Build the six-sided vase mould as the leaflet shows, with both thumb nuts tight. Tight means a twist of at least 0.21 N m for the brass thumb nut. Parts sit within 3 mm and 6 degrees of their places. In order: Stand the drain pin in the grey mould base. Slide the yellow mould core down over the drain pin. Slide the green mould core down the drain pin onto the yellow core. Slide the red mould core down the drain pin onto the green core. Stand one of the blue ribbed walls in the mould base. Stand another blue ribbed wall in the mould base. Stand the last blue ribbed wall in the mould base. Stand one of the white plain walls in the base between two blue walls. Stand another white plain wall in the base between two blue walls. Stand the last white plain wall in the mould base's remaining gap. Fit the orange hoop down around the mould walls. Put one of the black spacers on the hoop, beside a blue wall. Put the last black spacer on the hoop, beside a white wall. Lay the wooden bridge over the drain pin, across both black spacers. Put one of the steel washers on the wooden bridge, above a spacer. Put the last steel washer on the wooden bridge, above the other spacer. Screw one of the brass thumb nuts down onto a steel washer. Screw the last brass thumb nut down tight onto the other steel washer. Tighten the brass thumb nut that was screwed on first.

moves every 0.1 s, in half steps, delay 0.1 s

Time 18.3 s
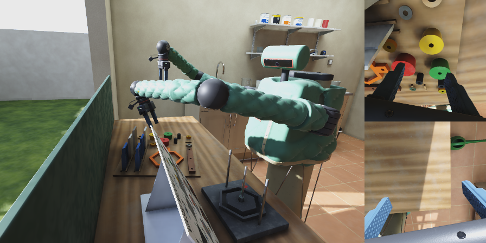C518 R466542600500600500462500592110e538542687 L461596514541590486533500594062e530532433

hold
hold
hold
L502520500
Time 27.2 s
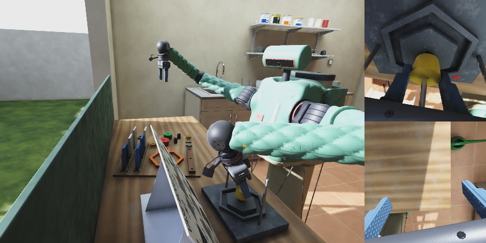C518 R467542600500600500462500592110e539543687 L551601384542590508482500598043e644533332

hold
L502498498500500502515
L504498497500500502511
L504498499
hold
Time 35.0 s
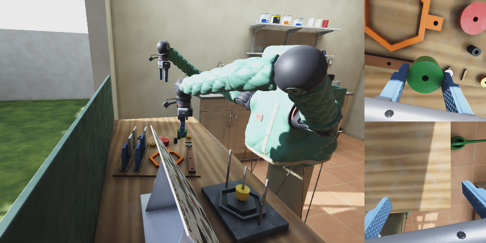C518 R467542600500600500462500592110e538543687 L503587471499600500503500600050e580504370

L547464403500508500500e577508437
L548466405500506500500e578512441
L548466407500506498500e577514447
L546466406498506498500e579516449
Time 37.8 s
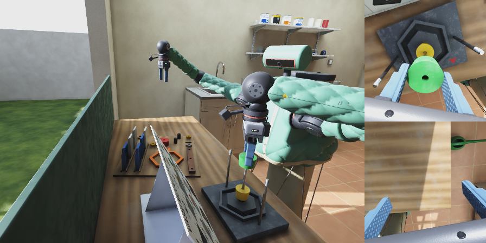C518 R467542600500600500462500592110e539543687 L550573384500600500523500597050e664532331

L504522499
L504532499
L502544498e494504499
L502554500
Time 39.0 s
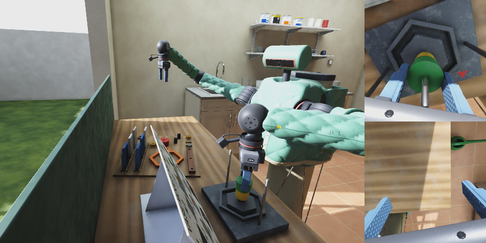C518 R467542600500600500462500592110e539543687 L550594384500600500523500597050e665538330

hold
L502500500500500500514
L504500499500500500511
hold
L502498500
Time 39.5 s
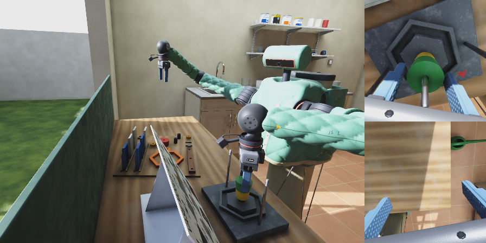C518 R467542600500600500462500592110e538543687 L550594384500600500523500597061e665538330

L502494500
L502474500
L502450500
L502424500e493470505
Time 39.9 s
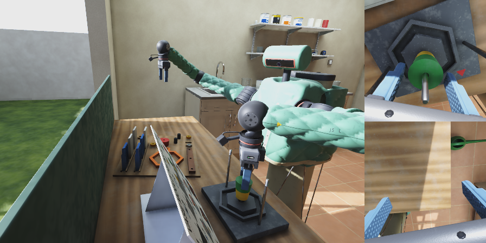C518 R467542600500600500462500592110e538543687 L550589384500600500523500597061e665537330

L502410502e487462508
L494418513
L482438529500500500513
L466466552
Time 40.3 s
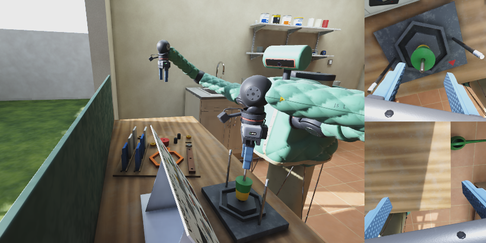C518 R467542600500600500462500592110e539543687 L548572387500600500523500597061e661530332

L453486574e413450516
L445494588e400444522
L443494590e399452524
L444500592e393460527
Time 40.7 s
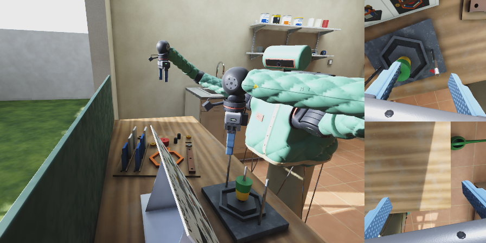C518 R466542600500600500462500592110e538543687 L535570408500600500523500597074e642518336

L445506588e396464531
L445514586e394468535
L445520586e395476539
L446522583e397482541
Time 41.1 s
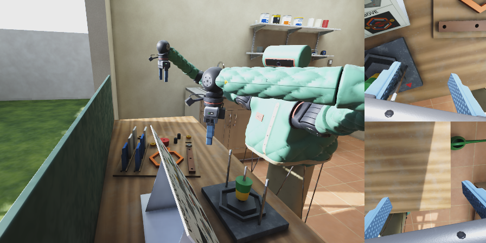C518 R467542600500600500462500592110e538543687 L522574427501600500523500597074e621511344

L445526586e394486545
L445526586e394490549
L448526583e397498553
L445526588e396498559
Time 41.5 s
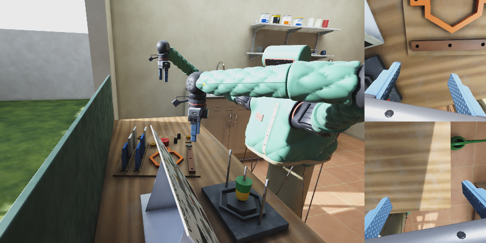C518 R467542600500600500462500592110e539543687 L509580446501600500523500597074e599508355

L447526585e401500562
L447526585e401504566
L446524583e407508565
L446526583e408512569
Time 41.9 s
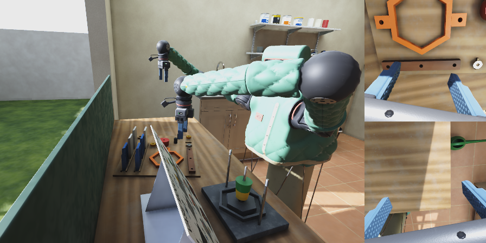C518 R467542600500600500462500592110e538543687 L498586463501600500523500597074e579507369

L446526583e410516573
L447526585e413518579
L447526585e418520580
L448522581e423524579
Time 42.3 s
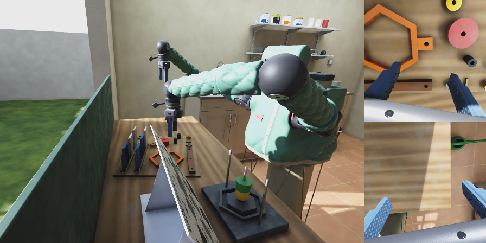C518 R467542600500600500462500592110e538543687 L486592482501600500523500597074e562509385

L451522577e429526576
L463516559
L476508538
L491504518
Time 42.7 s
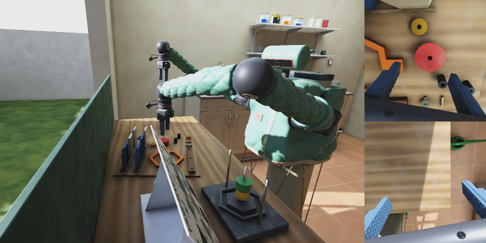C518 R466542600500600500462500592110e538543687 L477596496501600500523500597074e552512397

hold
hold
hold
L500520500
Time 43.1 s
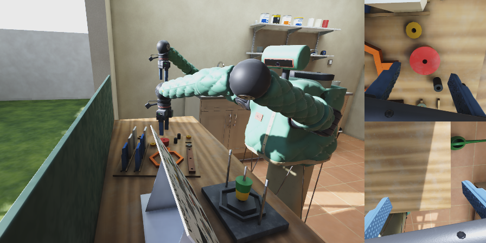C518 R467542600500600500462500592110e538543687 L477597497500600500523500597074e551512398

L500542498
L502554498e480532511
L504550497
L504536499
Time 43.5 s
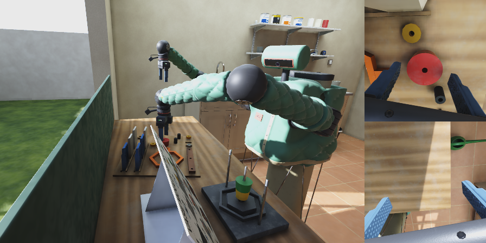C518 R466542600500600500462500592110e538543687 L476608497500600500523500597074e549517398

L504524499
L504510499
hold
L502498500
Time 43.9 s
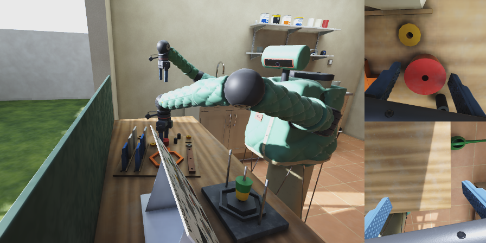C518 R467542600500600500462500592110e538543687 L477611497500600500523500597074e548519398

L502498500500500500460
L502498500500500500460
L502498498500500500460
L504496497500500500460
L504496499500500502490
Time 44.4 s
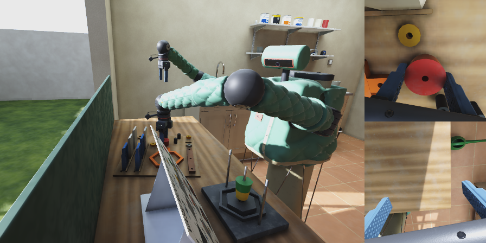C518 R467542600500600500462500592110e538543687 L477611497500600500523500597056e548520398

L502496500500500502490
L502486500500500500490
L502470500
L502458500e500486510
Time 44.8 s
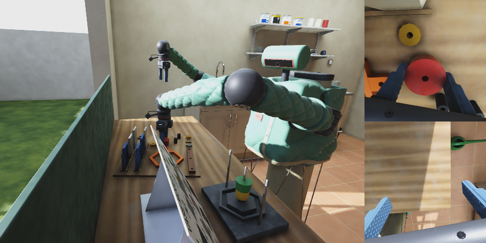C518 R467542600500600500462500592110e538543687 L476609497500600500523500597056e548518398

L504456497
L504466497
hold
L502496500
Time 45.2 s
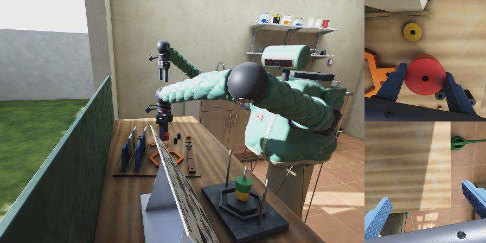C518 R467542600500600500462500592110e538543687 L477602497500600500523500597056e550515398

hold
hold
L513490482
L526480459
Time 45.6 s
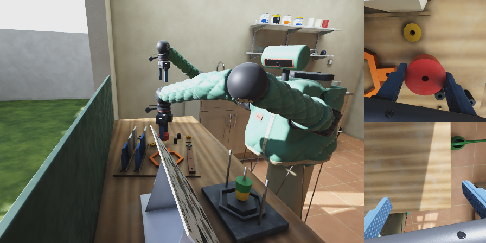C518 R466542600500600500462500592110e538543687 L477602495500600500523500597056e551515396

L541470437e535490454
L549466425e546486446
L552462419e555488439
L554464417e557494438
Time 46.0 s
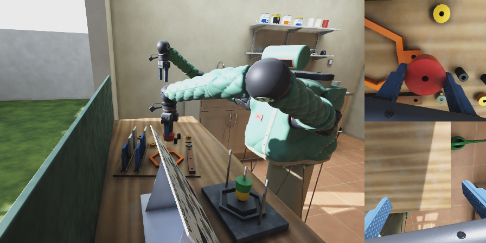C518 R467542600500600500462500592110e538543687 L487596480499600500523500597056e563511382

L553462415e563494437
L554464417e564496441
L555462414e569498440
L555462414e570500444
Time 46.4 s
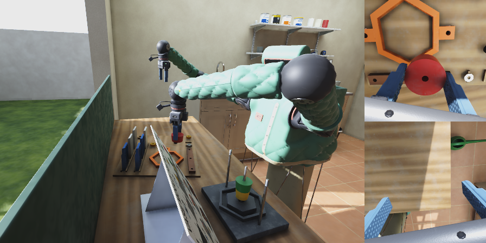C518 R467542600500600500462500592110e538543687 L500587459500600500523500597056e580508367

L553462415e572502446
L551462415e571504450
L555462412e577506451
L554462417e576508456
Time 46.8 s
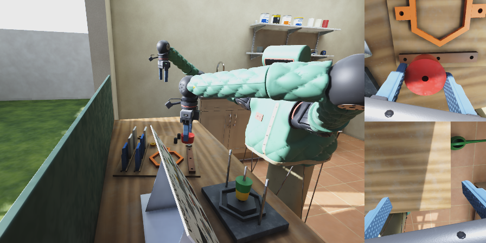C518 R467542600500600500462500592110e539543687 L511580440500600500523500597056e599508354

L555462414e578512457
L553462415e577514461
L553462415e578516465
L555462412e580518467
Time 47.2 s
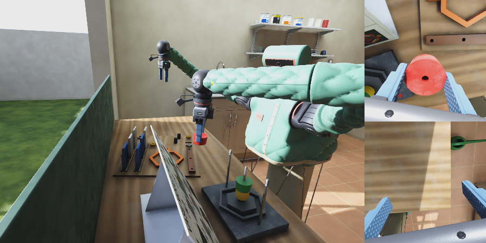C518 R467542600500600500462500592110e539543687 L521573424500600500523500597056e620511344

L555466414e578522469
L555470412e578526471
L557478412e577530476
L557488410e577538476
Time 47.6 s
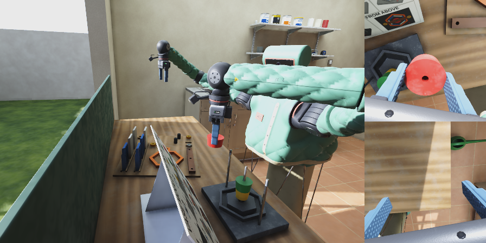C518 R467542600500600500462500592110e539543687 L532567404500600501523500597056e640516337

L553498415e572540479
L550502419e564538484
L541504437e549532488
L528502457e527520494
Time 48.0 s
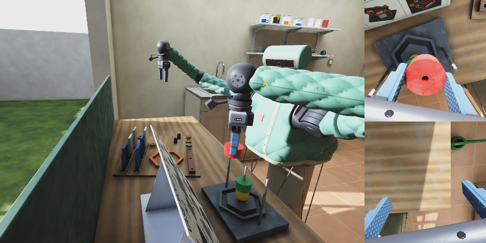C518 R467542600500600500462500592110e539543687 L543568386500600501523499597056e656525333

L513500480
L505498495
hold
hold
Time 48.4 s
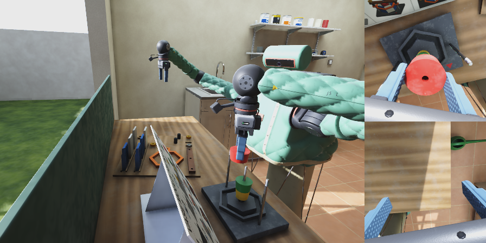C518 R467542600500600500462500592110e539543687 L544568385500600500523500597056e658526333

L514502498
L525508494
L531512493
L530512495
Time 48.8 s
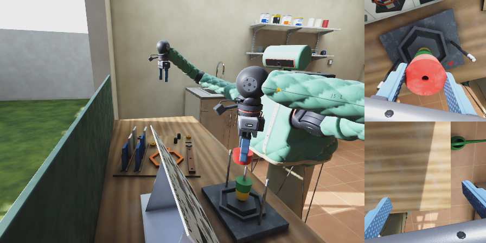C518 R467542600500600500462500592110e539543687 L549570384500600500523500597056e662529332

L520514497
L508514497
L504512499
L502512500
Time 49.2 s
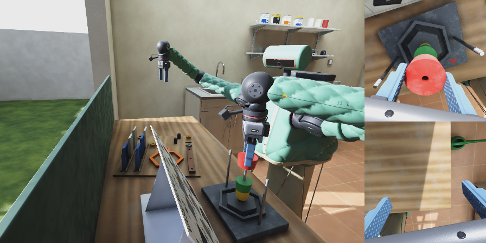C518 R467542600500600500462500592110e539543687 L550573384500600500523500597056e664532331

L504518499498500500500
L504526499
L502538500
L502546500e492506499
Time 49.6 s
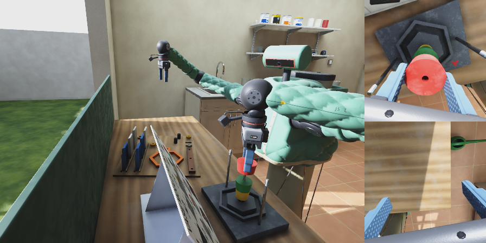C518 R467542600500600500462500592110e539543687 L550579384500600499523501597056e664534331

L502540500
L504524499
L504510499
L502500500
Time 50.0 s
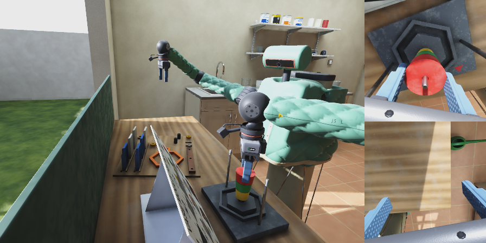C518 R467542600500600500462500592110e538543687 L550586384500600499523501597056e665535331

L502498500
hold
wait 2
L502498500500500500514
L502498500500500500512
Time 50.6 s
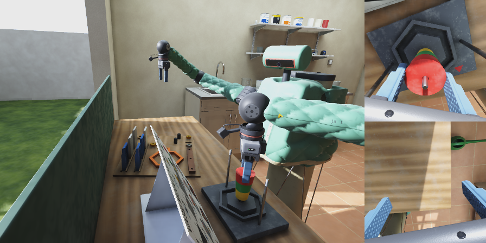C518 R467542600500600500462500592110e538543687 L550586384500600499523501597056e664535331

hold
hold
L504486499
L502464500
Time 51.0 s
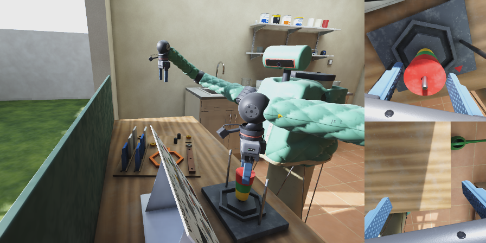C518 R467542600500600500462500592110e538543687 L550584384500600499523501597068e664535331

L498442502
L493430505
L476440516500508500464e460464506
L450464530500520500500e433454511
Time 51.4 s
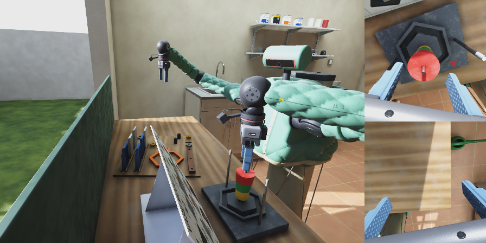C518 R467542600500600500462500592110e539543687 L546571386500600499528501596068e661530332

L426482542500530500500e407452515
L414494548500534500500e393460517
L411496553500536500500e388464522
L409496555500538502500e385472526
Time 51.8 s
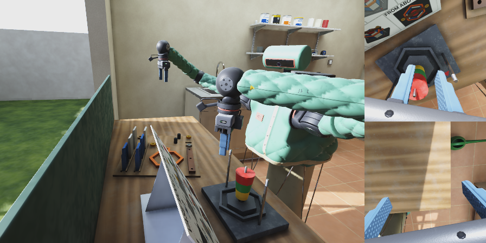C518 R466542600500600500462500592110e538543687 L529570396501600499549500587032e640520336

L409494555500538502500e387476530
L411494553500538502500e388478536
L409496553500538502500e391486538
L407498553500538502500e389492542
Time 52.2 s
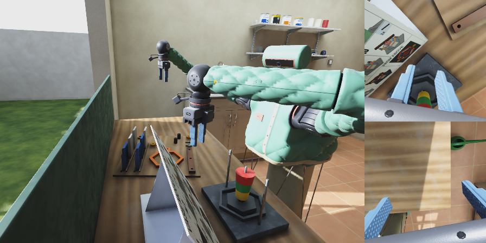C518 R467542600500600500462500592110e539543687 L506570410500600499574500567032e617515343

L407500553500536502500e390496546
L409506551500536502500e394502547
L413514550500536502500e396510549
L411520553500538502500e395516553
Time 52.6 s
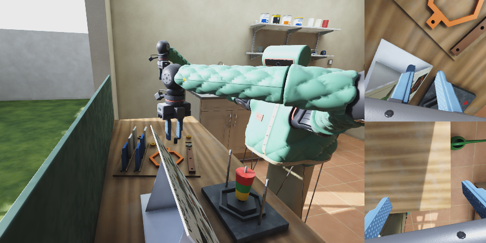C518 R467542600500600500462500592110e539543687 L488571420500600500588500547032e595514353

L411524551500538502500e398522557
L413526550500536502500e402526558
L415528550500536502500e405528562
L418526547500534502500e409530563
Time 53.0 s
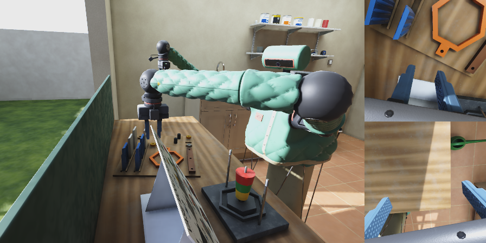C518 R466542600500600500462500592110e539543687 L468578432500600500598500520032e576518365

L429522540500530502500e422530557
L450514528500522502500
L474506514500512502500
L492502503
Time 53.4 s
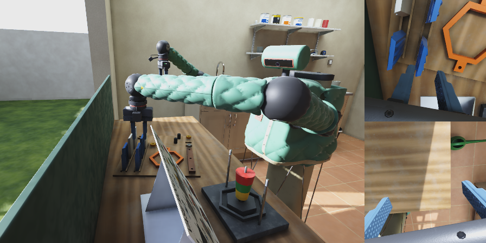C518 R467542600500600500462500592110e539543687 L455582439500600500600500503032e565522374

hold
hold
L502496500
L502506500
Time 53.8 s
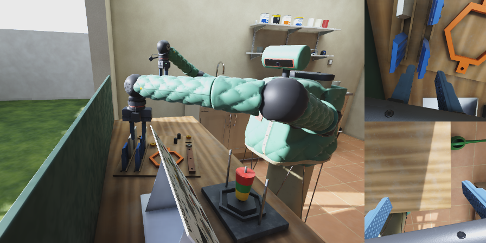C518 R467542600500600500462500592110e539543687 L455582439500600500600500503032e565522374

L502522500500502500500
L502534498
L502538498e483522509
L504532497
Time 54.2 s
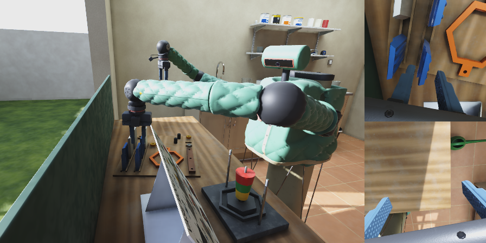C518 R467542600500600500462500592110e539543687 L455589439500600500600500502032e564525373

L504520499
L502512500
hold
hold
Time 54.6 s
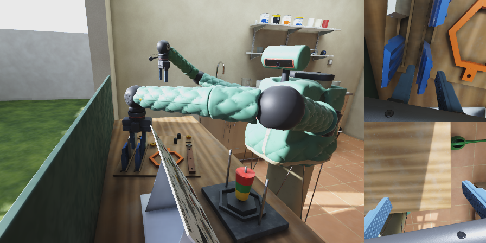C518 R467542600500600500462500592110e539543687 L455593439500600500600500502032e564527373

L504496499500500500468
hold
hold
hold
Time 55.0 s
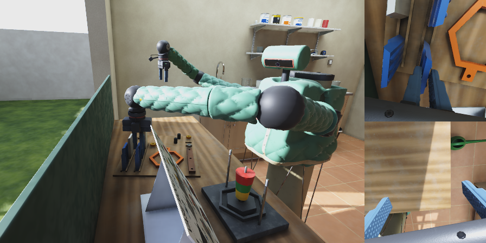C518 R467542600500600500462500592110e539543687 L455593439500600500600500502012e564527373

L502494500
L502480500
L504464499
L504456499
L504458499e490486516
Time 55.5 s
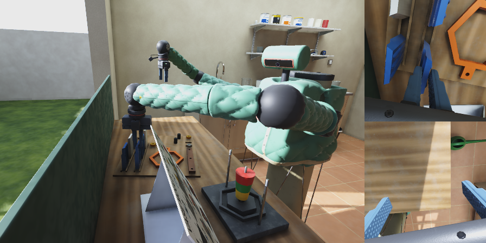C518 R467542600500600500462500592110e539543687 L455587439500600500600500502012e564525373

L502474500
L502488498
hold
hold
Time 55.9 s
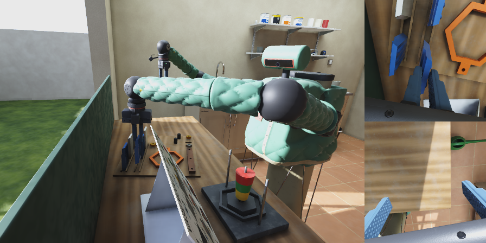C518 R467542600500600500462500592110e538543687 L455584439500600500600500502012e565523374

L504474499
L504448499
L504422499e493474519
L511410494498498500500e499466518
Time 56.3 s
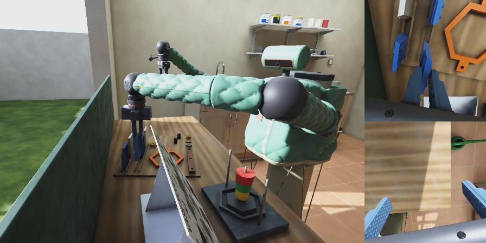C518 R467542600500600500462500592110e539543687 L455577439500600500600500502012e566519375

L529410481498492500500e514466502
L549420464500486500500e532472483
L563430451502482500500e548476468
L572440446502480500500e553480465
